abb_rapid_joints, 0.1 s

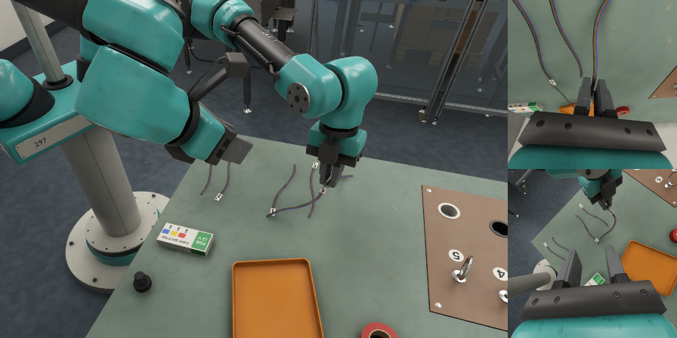R joints -11 50 59 26 59 102, 784 -55 1054, 16 69 -70, 97 -23 -1, 40. L joints -10 75 28 -13 73 -68, 875 124 902, 11 -15 -98, 98 18 8, 10. Camera 1084 -345 1400, -47 54 -70, 76 65 -1
T_ROB_R: MoveAbsJ [-11.5,49.7,59.5,25.6,58.7,101.9], vmax, fine, tool0;
T_ROB_R: g_MoveTo 40.4;
T_ROB_L: MoveAbsJ [-10.2,74.8,28.3,-12.6,73.1,-67.6], vmax, fine, tool0;
T_ROB_L: g_MoveTo 10.0;

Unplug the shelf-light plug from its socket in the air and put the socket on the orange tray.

T_ROB_R: MoveAbsJ [-13.4,53.7,53.0,25.3,62.7,102.3], vmax, fine, tool0;
T_ROB_L: MoveAbsJ [-9.6,70.3,31.1,-5.0,74.0,-72.3], vmax, fine, tool0;
T_ROB_L: g_MoveTo 0.4;
